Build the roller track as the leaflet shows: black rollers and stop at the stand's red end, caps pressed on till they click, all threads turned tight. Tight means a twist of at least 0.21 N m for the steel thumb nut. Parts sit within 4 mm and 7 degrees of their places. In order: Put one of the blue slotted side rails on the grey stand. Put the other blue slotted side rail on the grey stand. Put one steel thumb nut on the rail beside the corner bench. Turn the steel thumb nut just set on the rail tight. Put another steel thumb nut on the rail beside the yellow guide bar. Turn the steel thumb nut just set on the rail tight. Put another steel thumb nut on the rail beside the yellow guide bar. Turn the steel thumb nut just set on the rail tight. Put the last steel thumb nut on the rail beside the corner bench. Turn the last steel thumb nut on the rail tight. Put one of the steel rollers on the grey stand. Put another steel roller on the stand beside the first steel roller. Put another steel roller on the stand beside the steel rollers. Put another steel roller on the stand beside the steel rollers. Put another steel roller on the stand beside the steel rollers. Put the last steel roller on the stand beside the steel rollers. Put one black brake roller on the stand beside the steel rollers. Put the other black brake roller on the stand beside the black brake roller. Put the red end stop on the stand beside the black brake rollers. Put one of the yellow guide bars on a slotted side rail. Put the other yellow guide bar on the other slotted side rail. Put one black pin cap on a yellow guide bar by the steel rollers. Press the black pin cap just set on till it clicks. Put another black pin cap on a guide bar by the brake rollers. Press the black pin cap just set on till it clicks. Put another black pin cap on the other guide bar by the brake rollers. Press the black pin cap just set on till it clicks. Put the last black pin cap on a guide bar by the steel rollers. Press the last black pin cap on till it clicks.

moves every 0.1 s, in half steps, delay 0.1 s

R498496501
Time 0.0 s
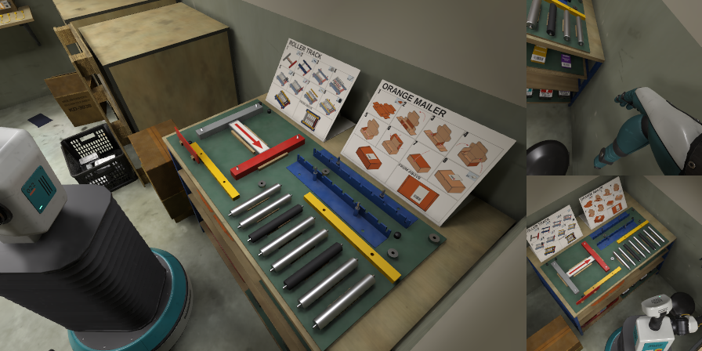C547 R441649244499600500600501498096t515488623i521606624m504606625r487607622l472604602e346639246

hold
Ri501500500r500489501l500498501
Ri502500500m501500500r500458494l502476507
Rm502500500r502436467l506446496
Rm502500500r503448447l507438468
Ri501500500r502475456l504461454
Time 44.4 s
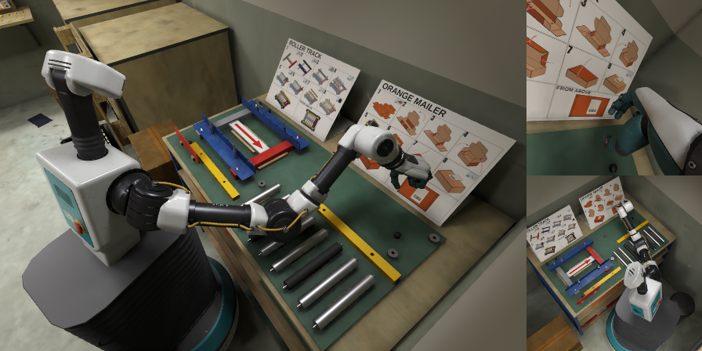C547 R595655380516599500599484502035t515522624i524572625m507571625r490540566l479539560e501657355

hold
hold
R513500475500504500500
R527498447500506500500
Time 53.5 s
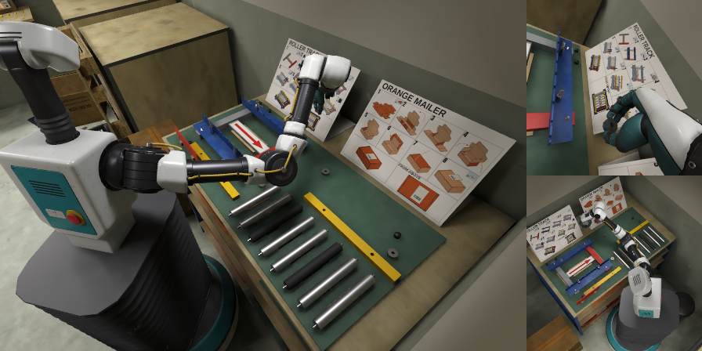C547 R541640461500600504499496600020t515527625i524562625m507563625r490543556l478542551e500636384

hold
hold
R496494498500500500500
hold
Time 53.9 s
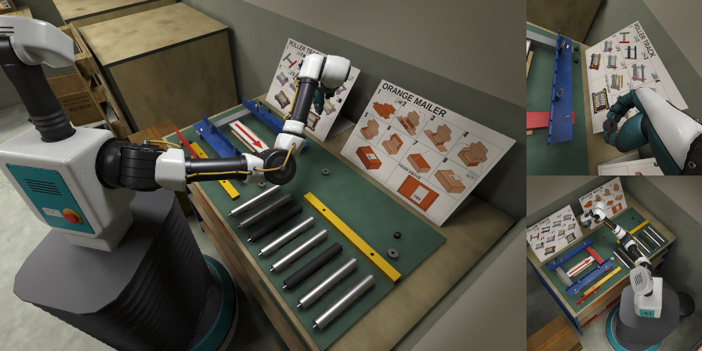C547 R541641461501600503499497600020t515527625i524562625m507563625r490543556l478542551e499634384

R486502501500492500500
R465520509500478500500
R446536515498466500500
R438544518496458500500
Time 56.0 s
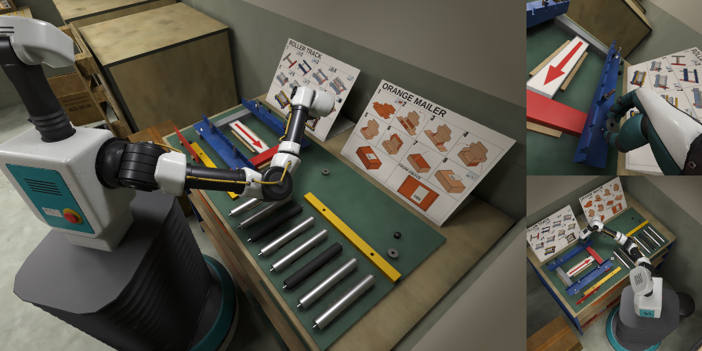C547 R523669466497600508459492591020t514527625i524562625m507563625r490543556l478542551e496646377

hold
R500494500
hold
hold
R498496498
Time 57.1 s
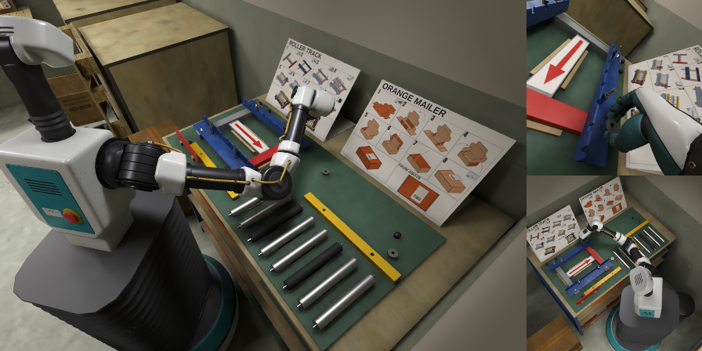C547 R524670466497600506459493591020t514527625i524562625m507563625r490543556l478542551e495646378

R498502498
R496504498
R496506498
R498508498
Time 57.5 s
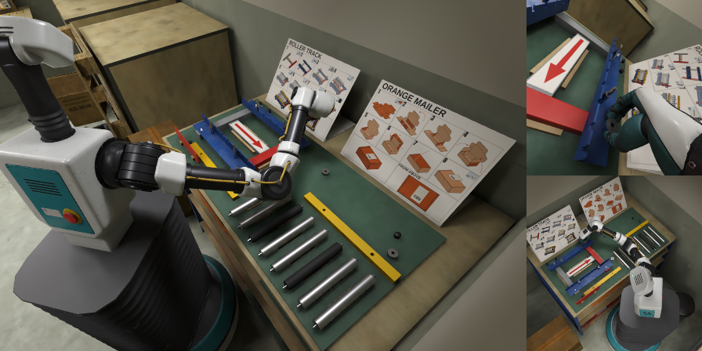C547 R524671466497600506459493591020t514527625i524562625m506562625r490543556l478542551e495646378

R498508500
hold
hold
R498494498
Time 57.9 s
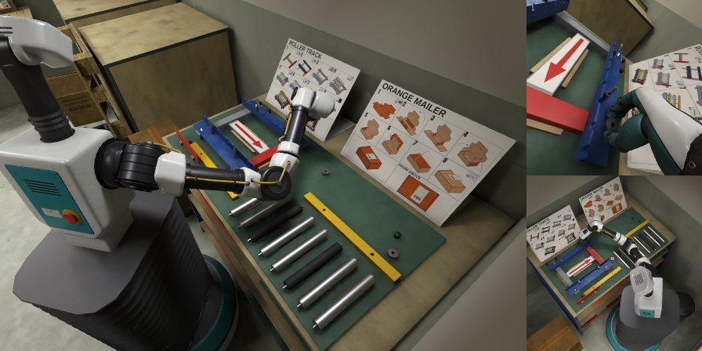C547 R524671466498600506459493591019t515527625i524561625m506562625r490543556l478542551e495647379

R498484498
R496484500
hold
hold
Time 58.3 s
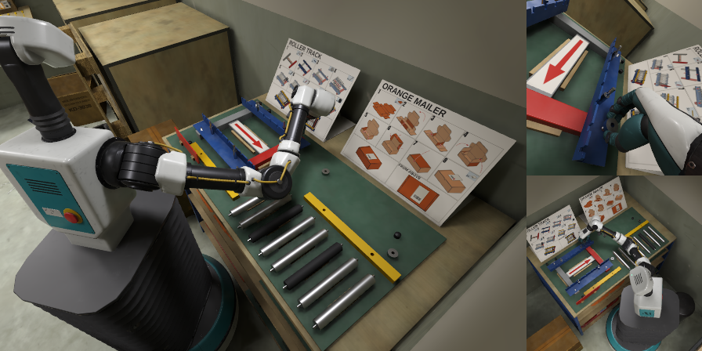C547 R524670466497600506459493591020t515527625i524562625m506562625r490543556l478542551e495646379

hold
R498498498498500498500
R496500498494500497500
R496500498
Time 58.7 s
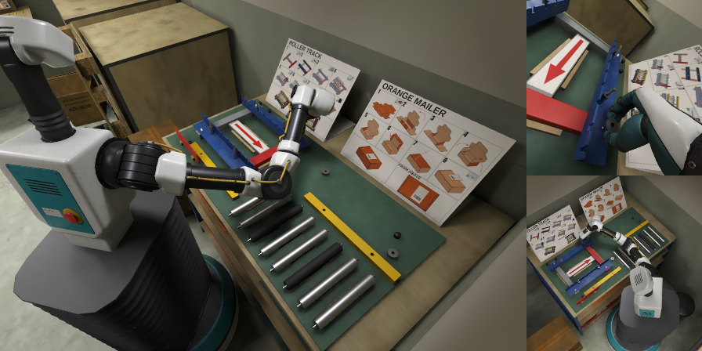C547 R524670466498600505458495591020t515527625i524562625m506562625r490543556l478542551e495646379

R498502498
R498504498
R496504498
R496504498
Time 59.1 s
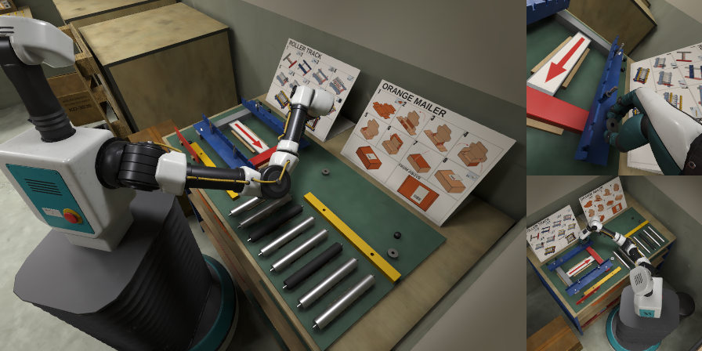C547 R524671466498600504458496591020t515527625i524562625m506562625r490543556l478542551e495647380

R498506498t500513496
hold
R498506500
hold
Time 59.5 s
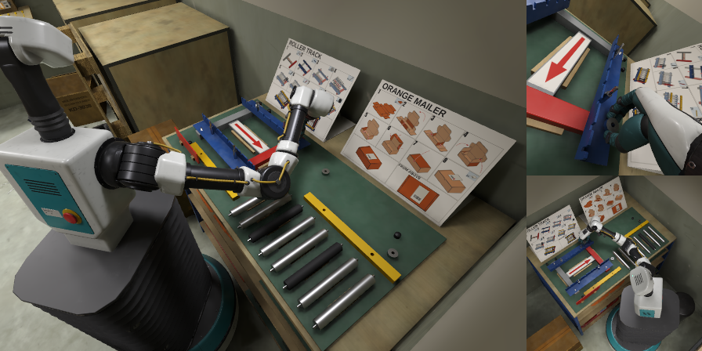C547 R524671466498600504459496591019t514528624i524562625m506562625r490543556l478542551e495647380

hold
R498494498
R498484498
R498484498
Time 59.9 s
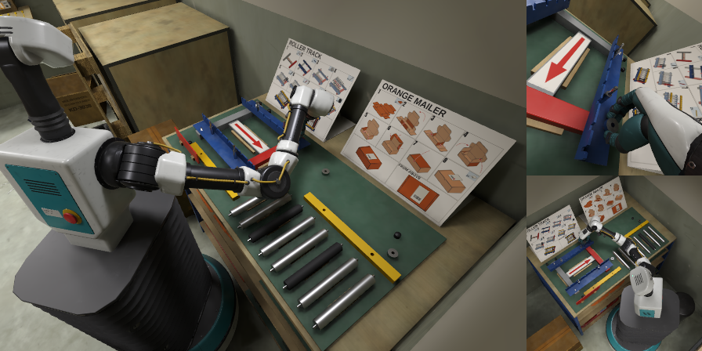C547 R524671466498600503459496591020t514528624i524562625m506563625r490543556l478542551e494647380

hold
hold
R496494498
hold
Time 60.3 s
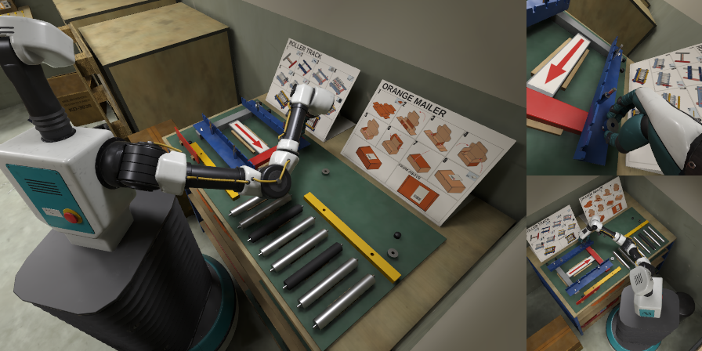C547 R524670466498600503459496591020t514528624i524562625m506563625r490543556l478542551e495646380

R496498500
R494500499502500500500
R496502498
R498502496
R498504498
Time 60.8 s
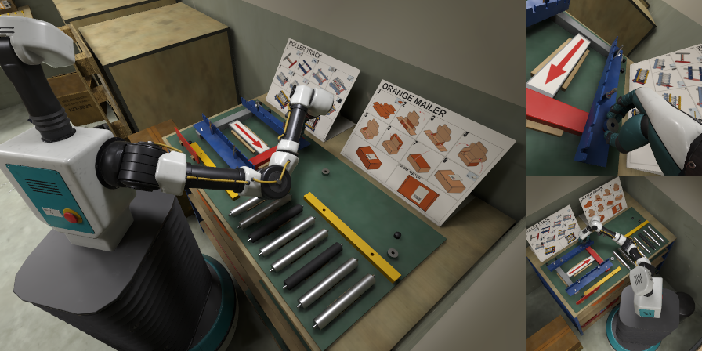C547 R523670466498600504458495591020t514528624i524562625m506563625r490543556l478542551e495647379

R496504500
R496504500
R498506498
R498506498
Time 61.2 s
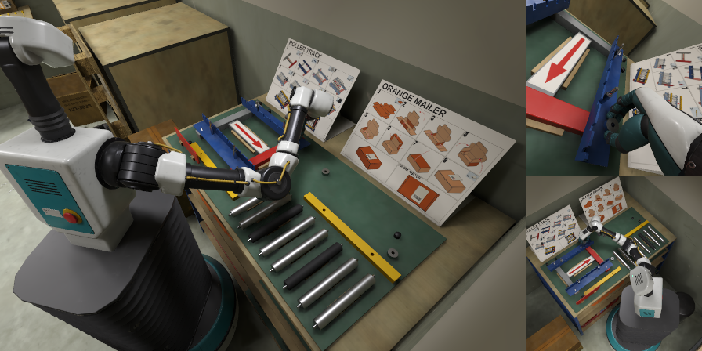C547 R523671466498600504459495591019t514528624i524561625m506562625r490543556l478542551e495647379

hold
hold
R498494500
R498484500
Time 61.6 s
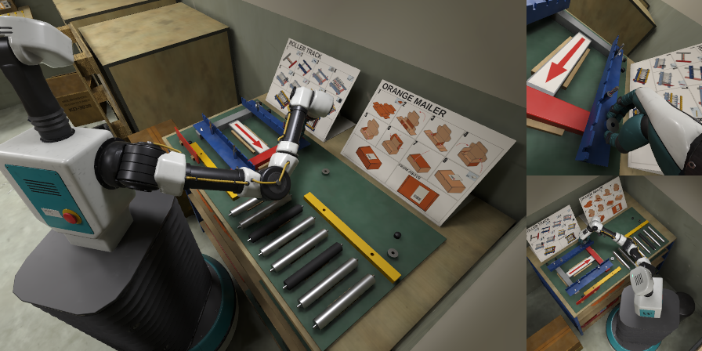C547 R523672466498600505459495591019t514528624i524561625m506562625r490543556l478542551e495647379

R498484500
R496486498
hold
hold
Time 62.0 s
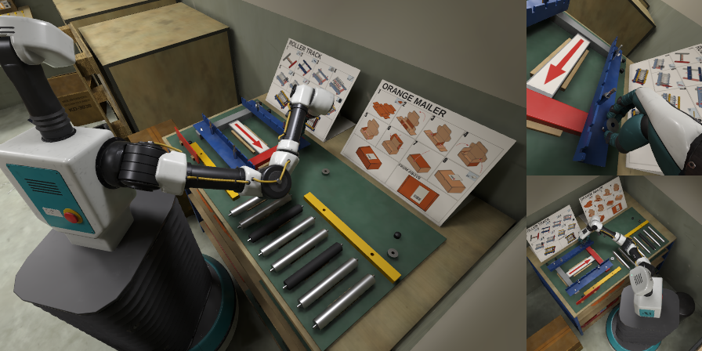C547 R523670466498600504459495591019t514528624i524562625m506563625r490543556l478542551e495646380

R498500498498500502500t502515497i499492498m501494498
R500502500t502516496i498491497
R500502500498500502500t502517496m500493497
R498500498
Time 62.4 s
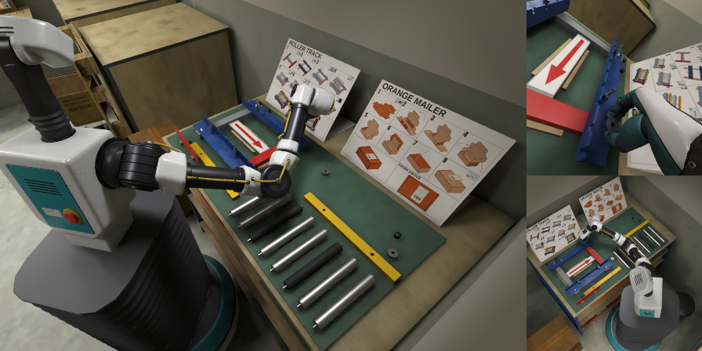C547 R523670466497600503459496591019t514528624i524562626m506563625r490543556l478542551e495647381

R496500498
R496500498
R498500498
R498500500
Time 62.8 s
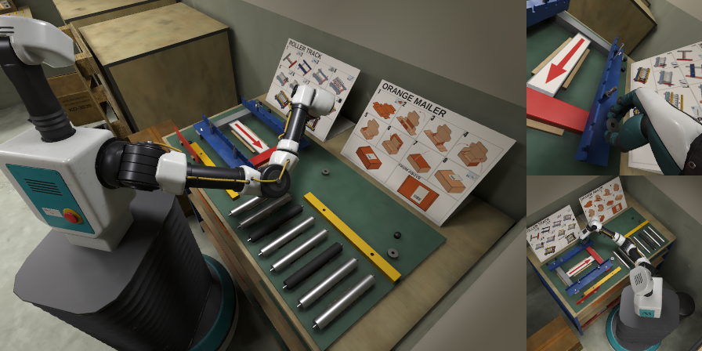C547 R523671466497600503459496591019t514528624i523562625m506563625r490543556l478542551e494647381

R498502498
R496500498
R496498498
hold
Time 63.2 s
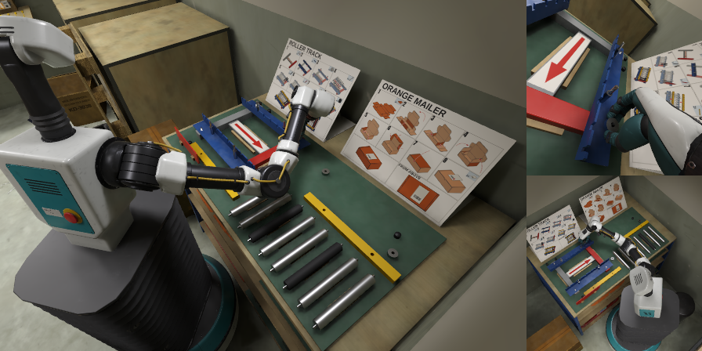C547 R524672466497600503459496591019t514528625i523562625m506563625r490543556l478542551e494647381

hold
R498498498
R498500498
R498500498
hold
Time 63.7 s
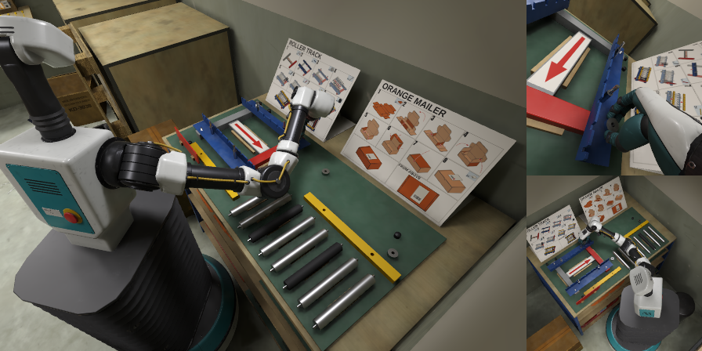C547 R524673466497600503459496591019t514528624i523562625m506563625r490543556l478542551e494647381

R496498498
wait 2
R496498498496500496500t501508498i499495499m500496499
R492498497495500493500t501500500i500500501m500499500
R489498493497500494500t500498500i500502500m500502500
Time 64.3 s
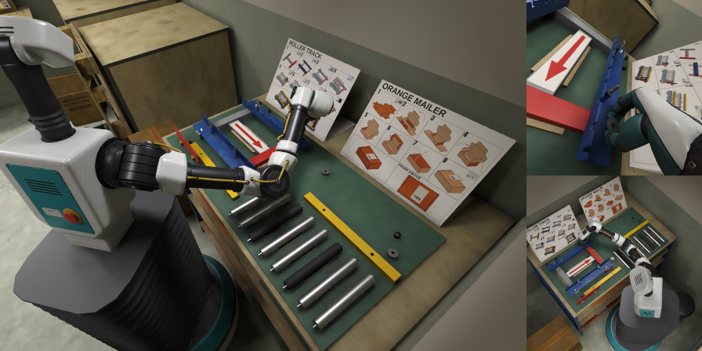C547 R523673466499600501459498591020t514528624i523562626m505563625r490543556l478542551e494648381

R483500490498500498500t501500500i500501500m500501500
R483498492t500500499i500502499m500500499
R486494497t500499500
R490496499t500499500
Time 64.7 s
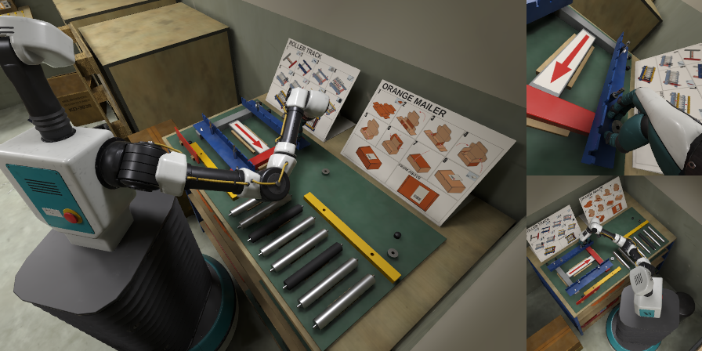C547 R521673465500600500459500591023t514527624i523563625m505566625r490543556l478542551e494649379

Rt500500501
Rt501501500i500501500r500499502l500499501
Rt501502500m501500500r500498506l501498505
R498494496r500499504l500498504
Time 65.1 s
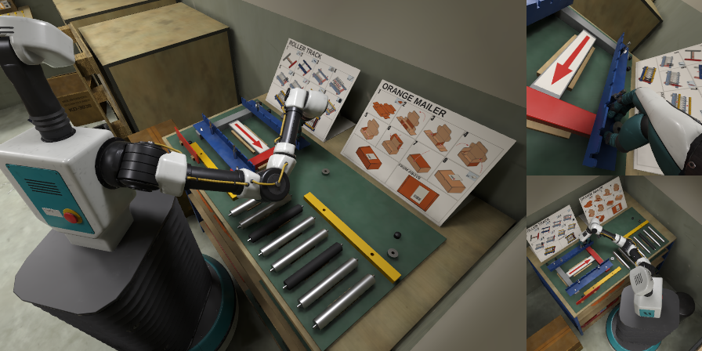C547 R520673465500600500459500591023t514527625i524565625m505565625r490542557l478541551e494649379

R503492486r500499507l501498504
R510492481500498500500l501499504
R517494490m500499500r500499505l501500504
R520496504m500495499r500500502l500500502
